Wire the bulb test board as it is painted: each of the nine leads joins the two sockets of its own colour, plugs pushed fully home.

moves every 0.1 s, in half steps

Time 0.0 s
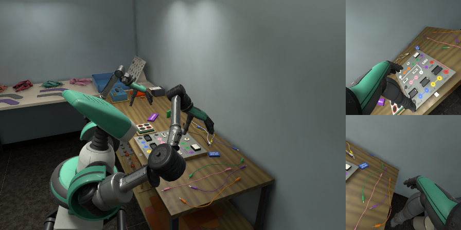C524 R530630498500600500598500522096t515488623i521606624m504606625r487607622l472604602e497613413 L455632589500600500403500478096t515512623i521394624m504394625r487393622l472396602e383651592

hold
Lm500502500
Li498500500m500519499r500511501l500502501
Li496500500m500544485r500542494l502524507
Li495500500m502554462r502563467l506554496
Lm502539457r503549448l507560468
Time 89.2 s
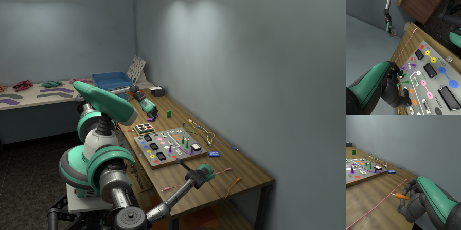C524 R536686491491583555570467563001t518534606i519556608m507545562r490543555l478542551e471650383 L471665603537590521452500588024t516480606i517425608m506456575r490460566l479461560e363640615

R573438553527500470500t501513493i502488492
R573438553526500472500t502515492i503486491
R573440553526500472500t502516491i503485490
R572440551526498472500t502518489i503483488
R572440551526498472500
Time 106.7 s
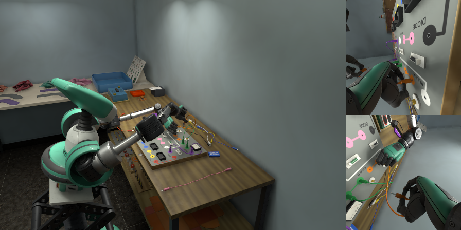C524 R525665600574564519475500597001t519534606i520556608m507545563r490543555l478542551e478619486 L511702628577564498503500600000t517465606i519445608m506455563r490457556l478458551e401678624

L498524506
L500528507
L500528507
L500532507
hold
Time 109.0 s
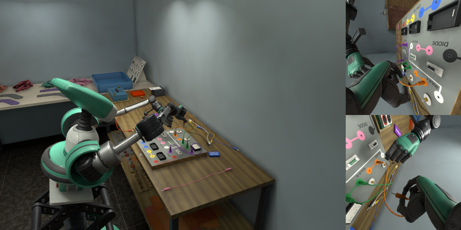C524 R524666602574564519475500597001t519534606i520556608m507545563r490543555l478542551e477620489 L501686627572569504494500600013t517473606i518433608m506456575r490460566l479461560e390672630

R475526559 L406452475497476520500
R474542568t502509496e487550563 L400462473496476522500
R476558565t502511495i501490494e493572560 L402464471494476521500
R485582544t502513493i501488492e506588539 L403464472493474520500
R494590521t502515493i502486491e513588520 L403460472493474520500
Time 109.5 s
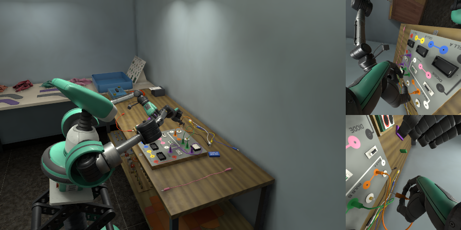C524 R518676617574565519475500597001t520534606i520556608m507545563r490543555l478542551e475634503 L478677622558580516474500597013t517473606i518433608m506456575r490460566l479461560e365662634

R499592504t502516491i501484489e515584504 L402462471492476521500
R500578500501500498500t502515492i502485490e511574498 L403462472492476521500
R501560498t502511495i502490494m500500499e507560500 L410466477492478517500
R500542500t498509496i501491495e503548500 L420470480492482514500
R500522500 L439474484494490508500
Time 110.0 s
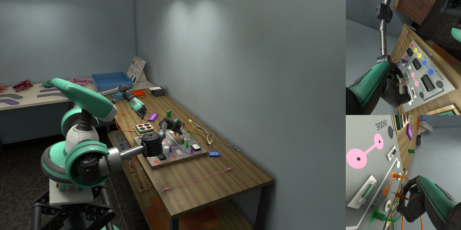C524 R518697618574564519475500597000t520535606i519556608m507545562r490543555l478542551e478652503 L451667615539589521453500588013t517473606i518433608m506456575r490460566l479461560e343646629

L457482488496496505500
L478492493
hold
hold
L500498503
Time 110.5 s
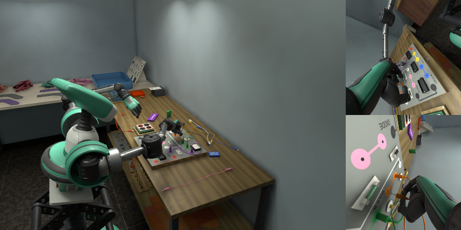C524 R518698618574564519475500597000t518535606i519556608m507545562r490543555l478542551e478653503 L445665613537591521451500587013t517473606i518433608m506456575r490460566l479461560e338642626

hold
hold
hold
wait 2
R496506502
R493510502e498516503
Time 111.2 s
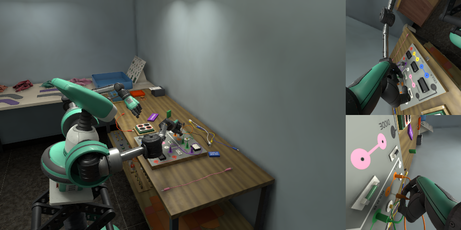C524 R518698618574564519475500597000t518535606i519556608m507545562r490543555l478542551e478653503 L445665614537591520451500587013t517473606i518433608m506456575r490460566l479461560e338642626

R494512501e499522502
R497510500e499520502
R500510500e499518502
R500508500e499516502
R498508499
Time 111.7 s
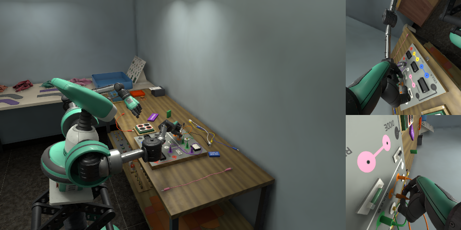C524 R517701618574564519475500597000t517535606i519556608m507545562r490543555l478542551e477658503 L445665614537591520451500587013t517473606i518433608m506456575r490460566l479461560e338642626

hold
Rt501511494i502489494m500500501
Rt502513493i503487492
Rt502516491i503485490
Rt502518490i504483489
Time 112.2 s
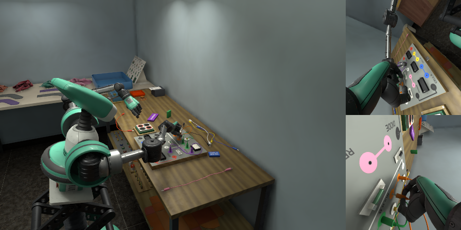C524 R517701618574564519475500597000t518535606i519556608m507545563r490543555l478542551e477659503 L445665614537591520451500587013t517473606i518433608m506456575r490460566l479461560e338642626

Rt502519488i504482487
hold
Rt502517490i504483489
Rt502519488i504481487
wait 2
R497500498
R492500494
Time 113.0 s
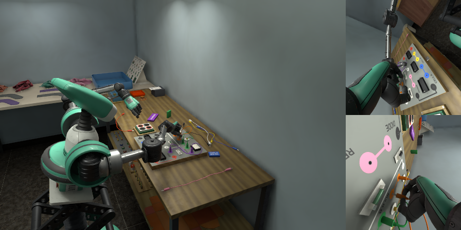C524 R517701618574564519475500597000t517535606i519556608m507545563r490543555l478542551e477659503 L445665614537591520451500587013t517473606i518433608m506456575r490460566l479461560e338642626

R489502494
R488504493
R492508494
R495514496e501516498
R498518496e498522499
